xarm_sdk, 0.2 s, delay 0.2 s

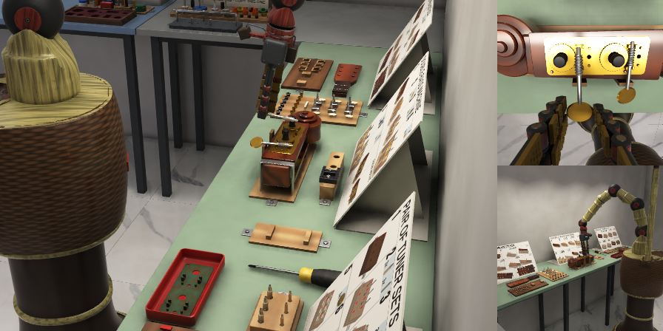R 536 -31 151, -16 7 -98, -38 -92 0, 36. Camera 243 -1487 779, 15 87 -47, 98 -17 0
arm.set_servo_cartesian([536.2, -31.1, 150.6, -179.9, 10.3, -22.6])
arm.set_gripper_position(229)

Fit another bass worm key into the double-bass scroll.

arm.set_servo_cartesian([537.6, -31.7, 136.3, -179.8, 10.5, -24.0])
arm.set_gripper_position(198)
